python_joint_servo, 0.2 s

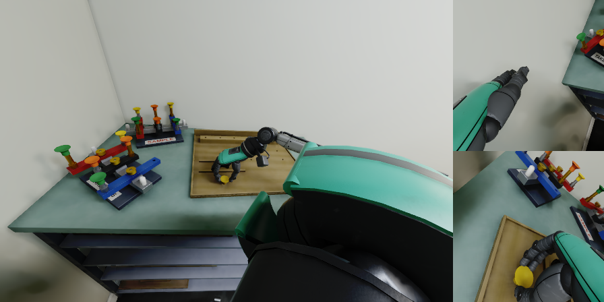R joints 112 131 -110 130 98 -56 -34, 306 -417 899, 3 3 -100, 88 48 4, 28, tips 14 24 125, 25 66 126, 7 67 126, -10 40 66, -21 40 59. L joints 120 51 -68 125 89 -105 71, 392 125 1190, 0 1 -100, -100 0 0, 29, tips 55 -104 74, 27 -143 97, 4 -154 102, -18 -145 97, -39 -120 89. Torso joints 236. Base. Head -55 31. Camera 111 -74 1304, 41 -70 -58, -81 -57 11
right.servo_j([1.963, 2.278, -1.925, 2.262, 1.714, -0.972, -0.598])
right.gripper.move(0.028)
right.move_thumb(0.014, 0.024, 0.125)
right.move_index(0.025, 0.066, 0.126)
right.move_middle(0.007, 0.067, 0.126)
right.move_ring(-0.010, 0.040, 0.066)
right.move_little(-0.021, 0.040, 0.059)
left.servo_j([2.102, 0.890, -1.179, 2.174, 1.548, -1.830, 1.247])
left.gripper.move(0.029)
left.move_thumb(0.055, -0.104, 0.074)
left.move_index(0.027, -0.143, 0.097)
left.move_middle(0.004, -0.154, 0.102)
left.move_ring(-0.018, -0.145, 0.097)
left.move_little(-0.039, -0.120, 0.089)
torso.move(0.236)
base.move(0.000, 0.000, 0.000)
head.move(-0.961, 0.550)

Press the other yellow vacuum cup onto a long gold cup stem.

right.servo_j([1.963, 2.278, -1.926, 2.261, 1.714, -0.972, -0.599])
right.gripper.move(0.014)
right.move_thumb(0.015, 0.029, 0.123)
right.move_index(0.024, 0.067, 0.125)
right.move_middle(0.007, 0.067, 0.125)
right.move_ring(-0.010, 0.040, 0.065)
right.move_little(-0.022, 0.040, 0.059)
left.servo_j([2.102, 0.889, -1.179, 2.174, 1.548, -1.830, 1.247])
left.move_index(0.027, -0.143, 0.098)
left.move_middle(0.004, -0.153, 0.103)
left.move_little(-0.039, -0.123, 0.085)
